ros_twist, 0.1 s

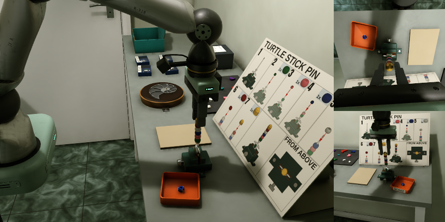R 558 -187 1025, 0 0 -100, -7 100 0, 24. Camera 375 -838 1436, 14 85 -50, 99 -16 0

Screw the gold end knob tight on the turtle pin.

twist: {linear: {x: 0.001, y: -0.004, z: 0.008}, angular: {x: -0.01, y: 0.00, z: 1.95}}
gripper: {position: 0.024}
